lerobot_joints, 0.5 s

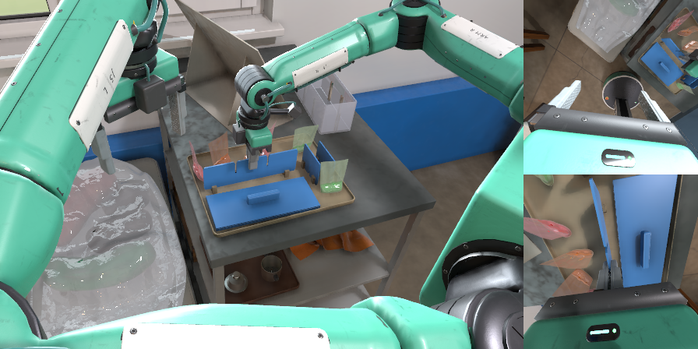R joints 94 20 -107 88 -86 74 4, 618 -53 872, 1 0 -100, -88 47 -1, 2. L joints 114 51 -90 104 -71 104 -125, 539 268 1159, 0 0 -100, 0 -100 0, 110. Torso joints 604. Base. Camera 127 510 1530, 46 -57 -68, -75 -66 5
{"right_j1.pos": 93.7, "right_j2.pos": 20.5, "right_j3.pos": -107.2, "right_j4.pos": 88.0, "right_j5.pos": -86.4, "right_j6.pos": 74.1, "right_j7.pos": 4.4, "right_grip.pos": 2, "left_j1.pos": 113.8, "left_j2.pos": 51.2, "left_j3.pos": -89.8, "left_j4.pos": 103.9, "left_j5.pos": -70.7, "left_j6.pos": 104.3, "left_j7.pos": -124.8, "left_grip.pos": 100, "t1.pos": 604.3, "forward.pos": 0.0, "left.pos": 0.0, "turn_left.pos": 0.0}

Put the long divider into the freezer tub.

{"right_j1.pos": 100.3, "right_j2.pos": 24.8, "right_j3.pos": -102.4, "right_j4.pos": 90.5, "right_j5.pos": -81.3, "right_j6.pos": 81.7, "right_j7.pos": -9.7, "right_grip.pos": 0, "left_j1.pos": 113.8, "left_j2.pos": 51.1, "left_j3.pos": -89.8, "left_j4.pos": 103.9, "left_j5.pos": -70.7, "left_j6.pos": 104.3, "left_j7.pos": -124.8, "left_grip.pos": 100, "t1.pos": 604.3, "forward.pos": 0.0, "left.pos": 0.1, "turn_left.pos": 0.0}
